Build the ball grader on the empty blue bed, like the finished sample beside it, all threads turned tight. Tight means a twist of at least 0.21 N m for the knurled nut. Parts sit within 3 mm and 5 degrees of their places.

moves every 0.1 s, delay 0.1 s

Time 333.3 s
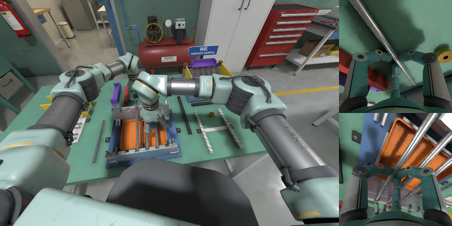C548 R482617335499600509401500487008t500484631i507507630m494508630e552556315 L451634399500600500600500497017t500516633i514491633m486491633e427562334

Rt500495501i511503502m488503502 Lt500502501i497502501m503502501
Rt500498501i505502501m494501502 Li496503500m504503500
Ri501500500m498500500 Lt500495497i496503496m504503496
Ri499500500m501500500 Lt500489494i489506491m510506491
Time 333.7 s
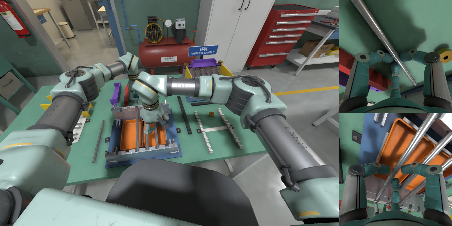C548 R482618335499600509401500487028t500478633i519511633m480511632e552556315 L451634399500600500600500497015t500519633i511493633m488493633e427562334

Lt500484490i484509485m515509485
R500497499 L501496498m514509488
R500485498 L501485498t500486492i486510488m514510488
R500473498 L501472498500501499500
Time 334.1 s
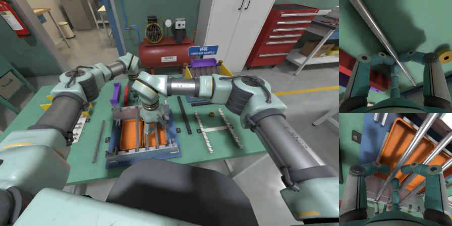C548 R482618335499600509401500487027t500479633i519511633m481511632e552556315 L451634399500600500600500497008t500515631i507493630m492493630e427562334

R501465498 L500457498i486511487
R501465498 L500447497t500488493i488511488m512510488
R501475498 L500442498t500489494i490510489m510510490
L501441498t500490494i490509490m509509490
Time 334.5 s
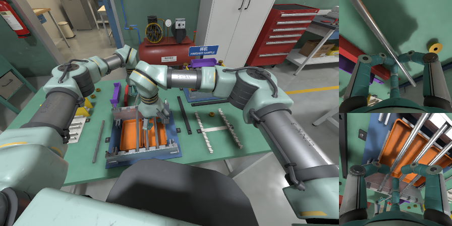C548 R482607334499600509401500487027t500479633i518511633m481511632e552548315 L451621399501600500600499496006t500514631i506493631m494493630e424553334

L501441498t500491495i491509491m509509491
L501443498i492509491m508509492
L501451498m508508492
L501462497i492508492
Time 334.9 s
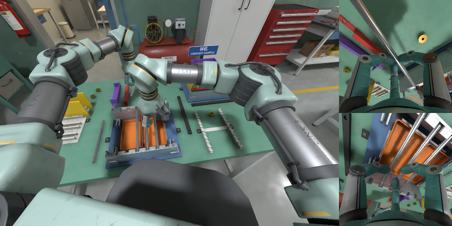C548 R482605334499600509401500487027t500479633i518511633m481511632e552547315 L451602399501600500600499496006t500515631i506493631m494493630e425542333

L501476497t500492495m507508492
Li493508492
hold
hold
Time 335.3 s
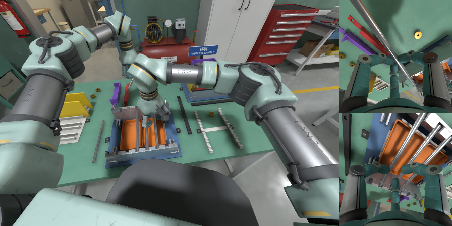C548 R482605334499600509401500487027t500479633i518511633m481511632e552547315 L452595399501600499600499496006t500515631i506493631m494493630e426539333

hold
B501497505
B503489519
B506479537
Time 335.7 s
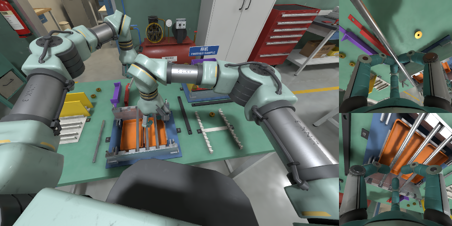C548 R483605334499600509401500487027t500479633i518511633m481511632e553547315 L452595399501600499600499496006t500515631i506493631m494493630e427539333

B509470552
B510465558
B510466557
B508473547
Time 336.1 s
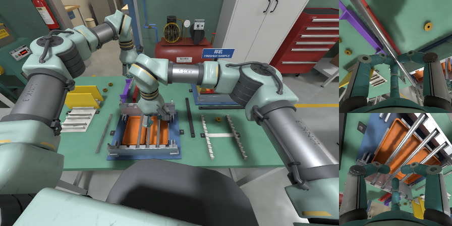C548 R482605335498600509401500487027t500479633i518511633m481511632e552547316 L452595399500600499600500496006t500515631i506493631m494493630e425539333

B505483531
B502492515
B500492515
B500483529
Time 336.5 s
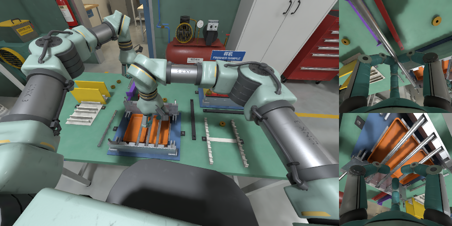C548 R482605334499600509401500487027t500479633i518511633m481511632e552547315 L451595399501600499600499496006t500515631i506493631m494493630e426539333

B501471547
B502464557
B502464558
B502469550
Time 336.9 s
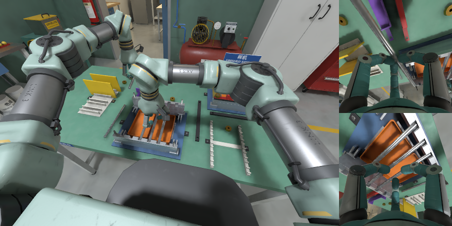C548 R483605335498600509401500487027t500479633i518511633m481511632e552547316 L452594399500600500600500496006t500515631i506493631m494493630e426538334

B501478536
B500490518
B499493513
B497486525
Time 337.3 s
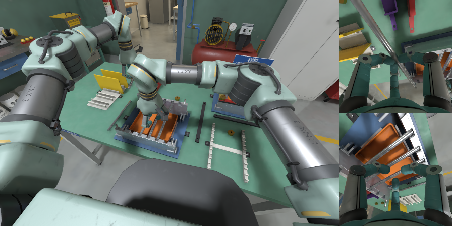C548 R482605334499600509401500487027t500479633i518511633m481511632e552547315 L451595399501600499600499496006t500515631i506493631m494493630e426539333

B495474543
B493466555
L507494495501500501500 B493464558
R503498498 B494467554
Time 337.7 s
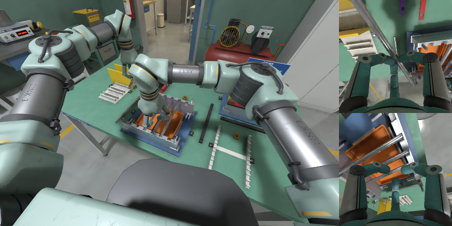C548 R483605334498600509401500487027t500479633i518511633m481511632e553547316 L452594399500600500600500496006t500515631i506493631m494493630e426538333

B495475541
L496502501 B497487523
hold
hold
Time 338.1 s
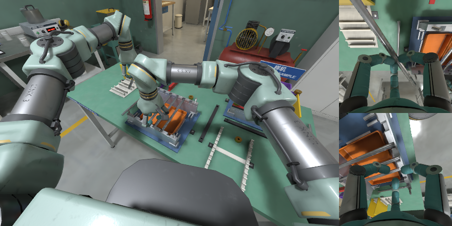C548 R482605335498600509401500486027t500479633i518511633m481511632e551548316 L451595400500600500600500496006t500515631i506493631m494493630e425539334

hold
hold
hold
hold
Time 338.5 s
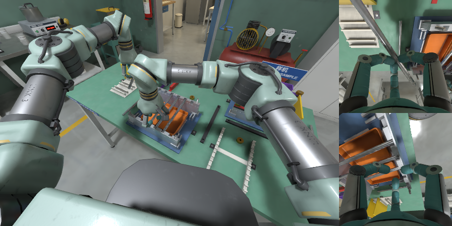C548 R483605334499600509401500487027t500479633i518511633m481511632e552547315 L452595399500600500600500496006t500515631i506493631m494493630e426538333

hold
hold
L500499498
hold
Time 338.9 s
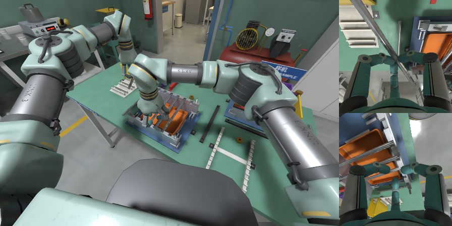C548 R482605335499600509401500487027t500479633i518511633m481511632e552547315 L451595399500600500600500496006t500515631i506493631m494493630e426539333

hold
hold
R503498498t500499499i501500500m499500500 L501498497500498500500
R514497498500501500500i501501500m499501500 L504497493500491500500
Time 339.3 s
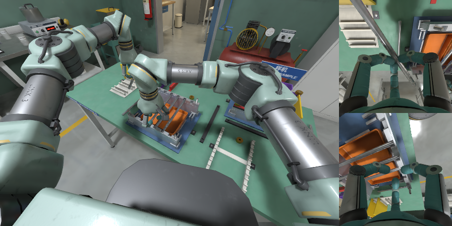C548 R482605334499600509401500487027t500478633i519511633m481511632e552547315 L451595399500600500600500497006t500515631i506493631m494493630e425539333

R530496497500503500500 L508497488501480500500
R551494496499505501500t500499500 L514497482501466499500
R569493495499507501500i501500500 L519497477502454499500
R580494494499508501500 L522498474502446498500
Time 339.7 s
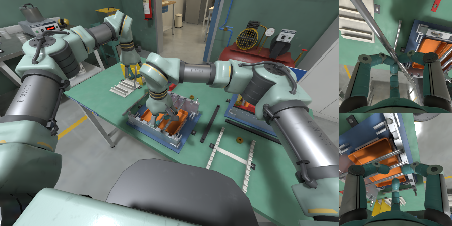C548 R496604334498600508400499491029t500477632i519512633m480512632e566547314 L455595395501600501596499529006t500515631i506493631m494493630e421539332

R585495494499509500500 L523499472501442498500
R587495494498509500500 L523502472501440497500
R587495494498509500500 L523504471501440496500
R587496493498509500500 L522506472501440496500
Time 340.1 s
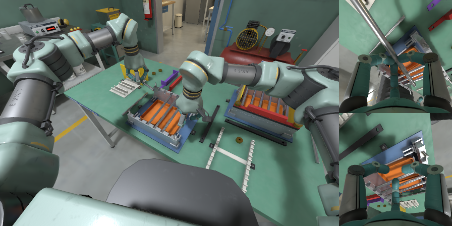C548 R524603332499600507400498502030t500477632i520511633m480512632e592547307 L462596386502600504557496582006t500515631i506493631m494493630e415542330

R587496493499509500500 L522506472500440496500e497523501
R587497493499509500500 L522507472500440496500
R587497494499509500500 L523508472499440495500
R587496494498509500500 L523509472500441495500
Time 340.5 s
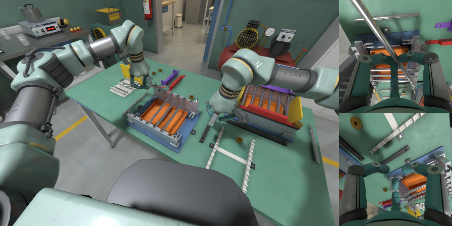C548 R549602331499600506401498511030t500477632i520511633m480512632e610546296 L468598379503600506501494600006t500515631i506493631m494493630e413547330

R586496494498509500500 L522510472499441494500
R586496494498509500500 L522514473499442494500
R586496494499509499500 L520519475499445494500
R587496493499509499500 L516524480499456496500
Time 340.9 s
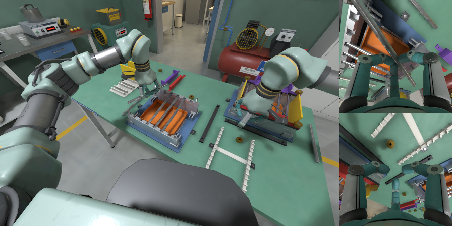C548 R578601329499600504402498521030t500477632i520511633m480512632e627546278 L476602370505600508439497579006t500515631i506493631m494493630e413556330

R587496494499509499500 L511525485499469497500
R586496494499509500500 L506518492499483498500
R586496494499509500500 L502509496
R585496494499509499500
